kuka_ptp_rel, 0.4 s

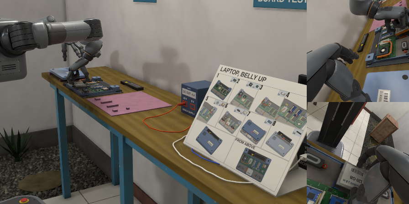R joints 90 26 -86 79 131 -81 -98, 471 62 29, 3 -2 -100, -94 34 -3, 29, tips 17 15 110, 27 76 111, 6 45 63, -13 42 57. L joints 30 71 -14 91 115 -71 -53, 590 319 124, 11 -24 -97, -38 89 -26, 96, tips 17 13 122, 29 -106 123, 6 -107 125, -18 -107 121. Torso joints 567. Base. Camera -518 -1682 490, 63 73 -27, 76 -65 0

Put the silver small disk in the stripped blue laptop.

R: PTP_REL {A1 2.78, A2 -1.82, A3 -2.71, A4 2.20, A5 -3.81, A6 1.43, A7 5.42}
R: GRIP(13.2)
